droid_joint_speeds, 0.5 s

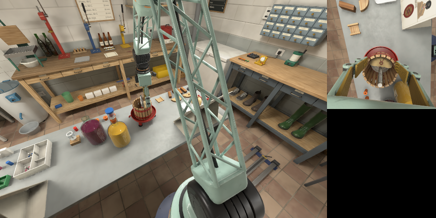R joints 7 37 109 -1 35 99, 751 -90 978, -1 0 -100, -97 26 0, 109. Torso joints 155. Camera 51 169 1588, 62 -36 -70, -50 -86 0

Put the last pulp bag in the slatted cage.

[0.00, 0.00, 0.00, 0.00, 0.00, 0.00, 0.17, 0.000]
